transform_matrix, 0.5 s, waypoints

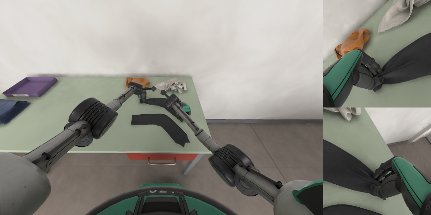R 548 -127 816, 1 1 -100, 55 -84 0, 16, tips 15 31 124, 21 62 125, 4 63 125, -13 61 121, -28 61 109. L 693 131 816, 0 0 -100, -100 1 0, 9, tips 15 -33 125, 21 -55 126, 4 -59 125, -13 -61 121, -28 -60 109. Base. Head 0 46. Camera 99 0 1389, 67 0 -75, 0 -100 0
right matrix: 0.838 0.546 0.008 0.548 0.546 -0.838 0.010 -0.127 0.012 -0.004 -1.000 0.816; gripper: 0.016; thumb: 0.015 0.031 0.124; index: 0.021 0.062 0.125; middle: 0.004 0.063 0.125; ring: -0.013 0.061 0.121; little: -0.028 0.061 0.109
left matrix: -0.005 -1.000 -0.003 0.693 -1.000 0.005 0.000 0.131 0.000 0.003 -1.000 0.816; gripper: 0.009; thumb: 0.015 -0.033 0.125; index: 0.021 -0.055 0.126; middle: 0.004 -0.059 0.125; ring: -0.013 -0.061 0.121; little: -0.028 -0.060 0.109
base: 0.000 0.000 0.000
head: -0.001 0.799

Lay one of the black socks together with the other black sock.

right matrix: 0.838 0.546 0.007 0.548 0.546 -0.838 0.010 -0.127 0.011 -0.004 -1.000 0.816; gripper: 0.000; thumb: 0.015 0.040 0.125; index: 0.021 0.053 0.125; middle: 0.004 0.055 0.125; ring: -0.013 0.051 0.121; little: -0.028 0.050 0.109
left matrix: -0.005 -1.000 -0.007 0.692 -1.000 0.005 0.001 0.131 -0.001 0.007 -1.000 0.813; gripper: 0.000; thumb: 0.015 -0.040 0.124; index: 0.021 -0.047 0.125; middle: 0.004 -0.049 0.125; ring: -0.013 -0.052 0.121; little: -0.027 -0.050 0.109
head: 0.000 0.799
